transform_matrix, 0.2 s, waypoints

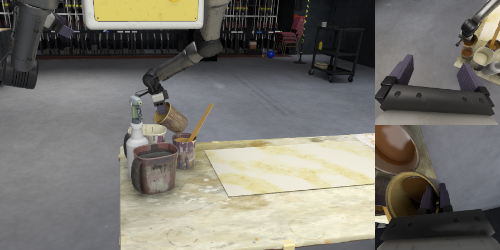R 527 -194 177, 6 -28 -96, 97 -20 12, 12. L 550 207 565, 40 -77 -50, -90 -24 -36, 94. Base. Camera -917 187 665, 88 -31 -35, -33 -94 2
right matrix: 0.230 0.971 0.063 0.527 0.937 -0.204 -0.283 -0.194 -0.262 0.125 -0.957 0.177; gripper: 0.012
left matrix: -0.153 -0.903 0.401 0.550 -0.598 -0.238 -0.765 0.207 0.787 -0.356 -0.504 0.565; gripper: 0.094
base: 0.000 0.000 0.000

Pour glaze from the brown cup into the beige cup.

right matrix: 0.229 0.972 0.059 0.527 0.936 -0.203 -0.289 -0.195 -0.268 0.121 -0.956 0.178; gripper: 0.001
left matrix: -0.153 -0.903 0.401 0.550 -0.598 -0.238 -0.765 0.207 0.787 -0.357 -0.504 0.565
